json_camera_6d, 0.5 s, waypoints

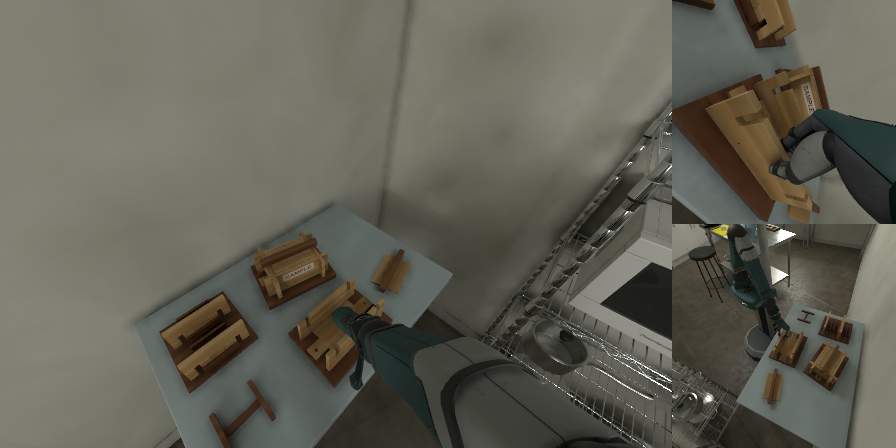R 51 275 676, 32 50 80, -72 -42 55, 7, tips 15 35 125, 21 57 126, 4 56 125. Base. Head 65 41. Camera 1609, 0 -75 -66
{"arm": {"position": [0.051, 0.275, 0.676], "rotation": [-0.617, 0.755, -0.223, -0.718, -0.423, 0.553], "gripper": 0.007, "thumb": [0.015, 0.035, 0.125], "index": [0.021, 0.057, 0.126], "middle": [0.004, 0.056, 0.125]}, "base": [0.000, 0.000, 0.000], "head": [1.130, 0.721]}

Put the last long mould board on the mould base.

{"arm": {"position": [0.054, 0.275, 0.680], "rotation": [-0.617, 0.755, -0.223, -0.718, -0.423, 0.553], "gripper": 0.000, "thumb": [0.014, 0.052, 0.119], "index": [0.021, 0.047, 0.122], "middle": [0.004, 0.048, 0.121]}, "base": [0.000, 0.000, 0.000], "head": [1.130, 0.721]}
